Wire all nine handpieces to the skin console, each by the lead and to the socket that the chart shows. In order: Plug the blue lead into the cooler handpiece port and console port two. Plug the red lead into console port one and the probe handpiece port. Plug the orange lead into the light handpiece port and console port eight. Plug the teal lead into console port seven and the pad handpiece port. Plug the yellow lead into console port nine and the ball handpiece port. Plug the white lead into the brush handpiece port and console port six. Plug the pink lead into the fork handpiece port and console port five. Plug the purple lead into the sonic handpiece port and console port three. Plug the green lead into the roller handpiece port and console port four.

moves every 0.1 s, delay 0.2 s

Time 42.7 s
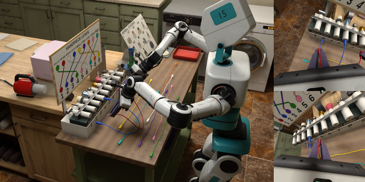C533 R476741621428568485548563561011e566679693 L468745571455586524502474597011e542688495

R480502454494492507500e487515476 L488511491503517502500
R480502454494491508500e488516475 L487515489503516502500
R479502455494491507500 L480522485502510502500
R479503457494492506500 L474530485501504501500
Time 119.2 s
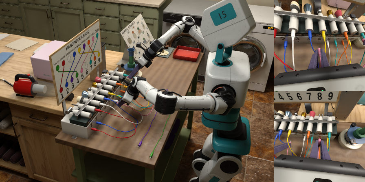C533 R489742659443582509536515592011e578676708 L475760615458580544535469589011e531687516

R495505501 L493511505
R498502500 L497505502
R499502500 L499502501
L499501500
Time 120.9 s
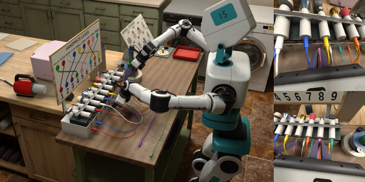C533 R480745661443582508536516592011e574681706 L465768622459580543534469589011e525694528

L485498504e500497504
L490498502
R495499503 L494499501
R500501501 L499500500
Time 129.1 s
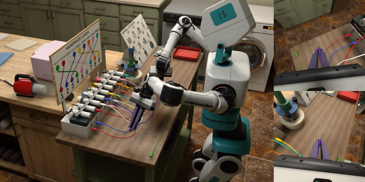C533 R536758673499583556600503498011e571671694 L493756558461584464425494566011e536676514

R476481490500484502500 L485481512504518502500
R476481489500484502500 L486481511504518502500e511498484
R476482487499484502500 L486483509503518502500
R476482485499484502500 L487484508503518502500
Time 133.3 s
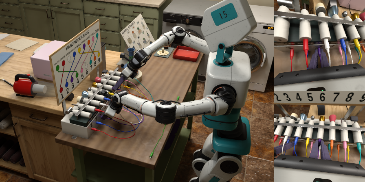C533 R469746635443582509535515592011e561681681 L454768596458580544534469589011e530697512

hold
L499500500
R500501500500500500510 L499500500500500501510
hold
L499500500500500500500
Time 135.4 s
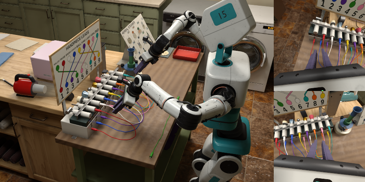C533 R503721643452582530567513573021e575659686 L473735567448581525505474596021e551684488

R535513506501517498500e503493491 L522496481496483498500
R533515505501517497500 L524500484496482498500
R531517503501517497500 L525504487496482498500e499488507
R530519503501517498500 L525507489496482498500e498486509
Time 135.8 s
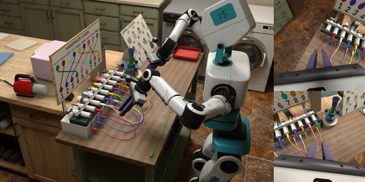C533 R519725646463583542584510553021e578656683 L482732557445584506479479595021e554682487

R530520503501517498500 L525511490496482497500
R530521502500517498500 L525513490496483497500
R529522502500517498500 L525516490496483498500
R528521502501516498500 L525517490496482498500
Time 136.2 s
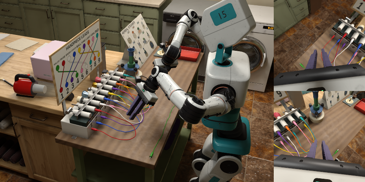C533 R533733647478583551595507529021e576656679 L493735552449585486453485587021e553677490

R528521502501516498500 L524518490496482498500
R528522502500517498500 L524520489497483498500
R527522502500517498500e494505494 L524522487497483498500e491497512
R527521501501517498500 L523522485496482498500
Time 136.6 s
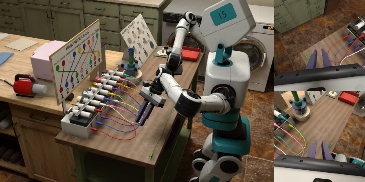C533 R546743648494583555600504504021e573658676 L504742547457584468431492571021e549674496

R527522501501517498500 L523522484496482498500
R525522503500515498500 L521522484497483498500
R520523504500512498500 L517524484498486498500
R515523506500508499500 L512525484498489499500
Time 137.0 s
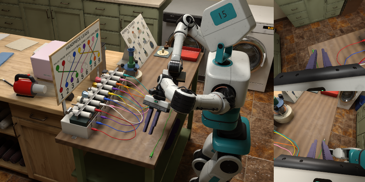C533 R558753649511582556597502478021e570661674 L514752540470583453414497550021e545674500

R508517505500504500500 L505520489499494499500
R503510504 L501512494
R501505502 L500506497500500500500
R500502501 L500503499
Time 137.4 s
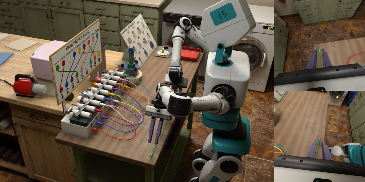C533 R565762651520582554594501465021e567665675 L519762534480582447406500535021e542679501

L499501500
hold
R500500500
hold
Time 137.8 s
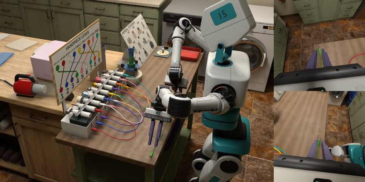C533 R565763651520582554594500465021e567666675 L519764533480582446406500535021e542680500

R500502500 L500501499
R501509503 L499509496
R502517506499500499500 L498517493e499505499
R502522506 L498521494e497507501
R501523504 L499522497e495514499
R501519501 L500519499e494517499
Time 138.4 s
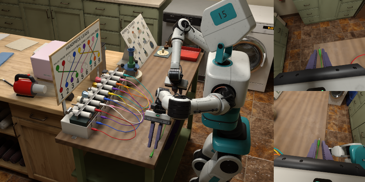C533 R566767653520582554594500465021e566668676 L519768531480582446406500535021e542682499

R500514500 L500514500e496513498
R500507500 L500507500
hold
R500500500
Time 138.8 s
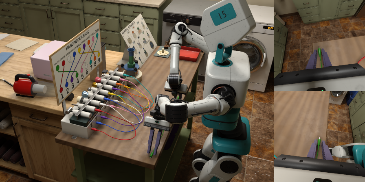C533 R566776654521582553594499465021e563673675 L519776530480582446406500535021e540688500

R500500500500500500479 L500500500500501500479
hold
L500500500500500500500
hold
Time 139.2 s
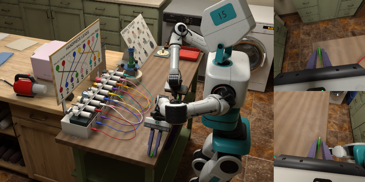C533 R566776654521582553594499465021e563673675 L519776530479582447407500536021e540688499

hold
hold
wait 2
R498486499e506489500 L500488501
R495473497500498501500 L498475502500501500500
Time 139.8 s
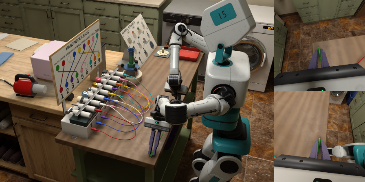C533 R566776654521582553594499465011e563673675 L519776530479582447407500536011e540688499

R487469498499492502500 L491469505500506500500
R477471499499486503500 L483468508501512501500
R472475498499483503500 L479471510501515501500
R471477496499482503500 L478475510501517501500
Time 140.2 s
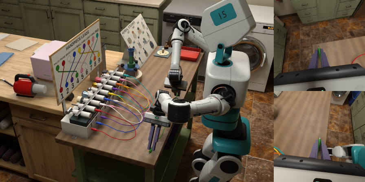C533 R563767653516583554596501470011e567667676 L517767532477582448408500540011e542684498

R470478494499482504500 L476476511501517501500
R469478491498482504500 L476476511502516501500
R468478489498482504500 L476477511502516501500
R468478487498482504500 L475478511502517501500e509496494
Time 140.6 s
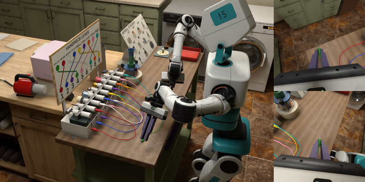C533 R550756651497584554600505497011e571662678 L507755536464583457421498561011e547681494

R467479484499482504500 L474479511502517501500e509496493
R465480481499482504500 L474481510502517501500
R462483479498482504500 L473482510501517501500
R460486476497482504500e499500496 L473484510501517501500
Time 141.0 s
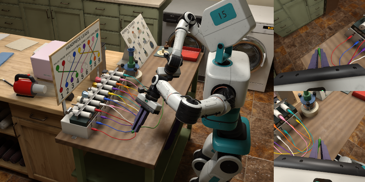C533 R535746646478585548596511524011e573659678 L496745542454584470439495579011e551680491

R459492475498482504500 L473486511502516501500
R459497474498482504500 L473488510502516501500
R459503473498482504500 L473491510502517501500
R460507473498482505500 L474493511502517502500
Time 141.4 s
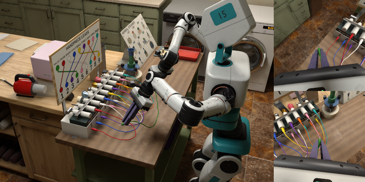C533 R518740636462585537585517549011e572659676 L484738546448584485461492592011e552681489

R463509473497482505500 L475495511502517502500
R465511473497482504500 L475497512502517501500
R467512473498482504500 L476500513502516501500
R469513473498481504500 L477503514502516502500e495502504
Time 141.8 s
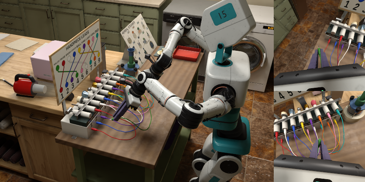C533 R500742624448583522567523570011e567665674 L472735551445583501487489599011e552683488

R471515473497481504500 L479505515502517502500
R471518475497483504500 L481506516502517501500
R468527482498489503500 L482510518502517501500
R465535491499495501500 L482513519502516501500
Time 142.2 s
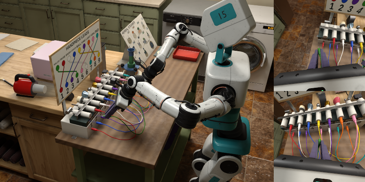C533 R486748612440580504544528585011e562674672 L462736558446582518512486598011e549684490

R467536496 L481516515501511501500
R473532499 L481518510500505501500
R482522500 L487513506
R490513500 L493507504500500500500
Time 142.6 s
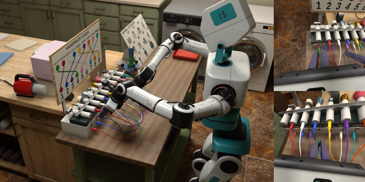C533 R471761607439579497534530589011e556687667 L454741565451582532534484593011e543688495

R496507500 L497504502
R498504500
L499501500
hold
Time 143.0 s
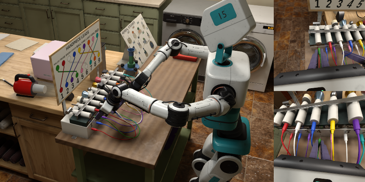C533 R465768607438579496534531589011e555693664 L450746567452581532535484592011e540689498

hold
hold
R497500500 L498499501500501500500
R494499501500500501500 L496499503
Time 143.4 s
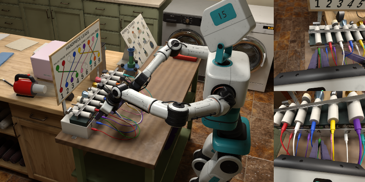C533 R465768607438579496534531589011e554694664 L449746567452581532535484592011e540689498

R493499502 L494500503501501500500
R492500502 L493500503
R491500503 L491500503500500501500
R491500504 L490499504
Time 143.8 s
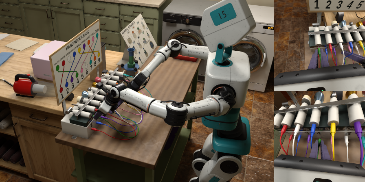C533 R463768608438578496534531589011e554694663 L447746568452581533537484592011e539689499

R489498505 L489498503
R487497506 L487497504
R488497505 L487497504
R486497506 L486497504
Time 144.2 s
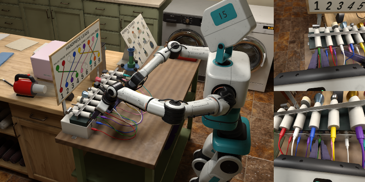C533 R460768609439579496534531589011e554697662 L445746570453582533537484592011e537690503

L487497504
R490498505 L490497503
R496499502 L494499502e503496497
R500500501 L499500500
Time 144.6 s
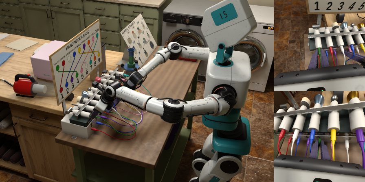C533 R459768609439579496534530589011e554698661 L444746570454583532536484592011e535690505

R501500499 L500500499
R500500500
R500500500
hold
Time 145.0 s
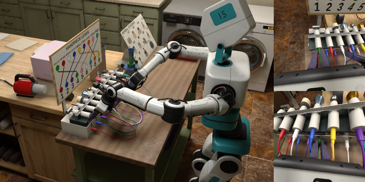C533 R459768609437578496534531589011e554697662 L444746570452581533537484592011e537689503

R500500500500500500510 L499500500500500500510
hold
hold
hold
R502499500 L501499500
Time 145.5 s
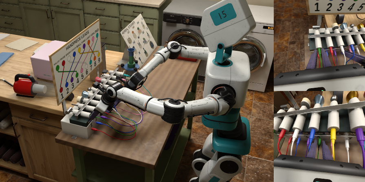C533 R459768609438578496534531589021e554697662 L444746570452581533537484592021e537689503

R508491501 L505494498
R514482501e505478510 L509486494500500500539
R521472502 L513478491
R527466502 L517473489
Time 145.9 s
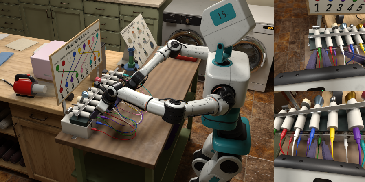C533 R461765609437578496534531589021e554695663 L445744569452581533537484592031e537688502

R529463502 L519471488
R529463502 L521471489
R527462504503500499500 L522472493501503501500
R525461506505501500539 L524472496501505503500
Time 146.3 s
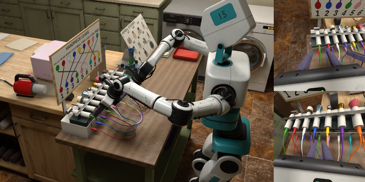C533 R473750610437578496533531589021e558681670 L452732564451581533537484592060e543686496

R522459507507501500500 L527474498501506503500
R519458508509501500500 L529478500501507503500e518500484
R515459507509501500500 L528484502500507503500
R511462503508501500500 L526490503500505503500
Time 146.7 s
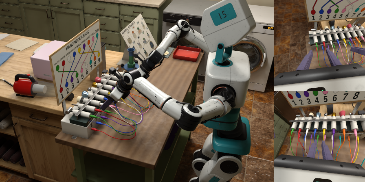C533 R483732613437577503534524591031e565669673 L464720562450578538544485588060e550685489

R506471501506501500500 L519496503501503502500
R502481499504501501500 L512499501
R500491500 L506500500500501500500
R500497500
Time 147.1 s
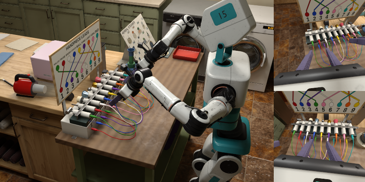C533 R488717614436576512535515593060e570660670 L474716563450576542550486585060e557687483

hold
hold
hold
hold
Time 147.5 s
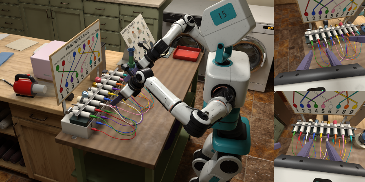C533 R488716614436576513535514593060e570659669 L475716563450576542551486585060e558688482

hold
hold
hold
hold
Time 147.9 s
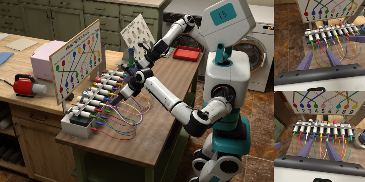C533 R488716614436576513535514593060e570659669 L475716563450576542551486585060e558688482

hold
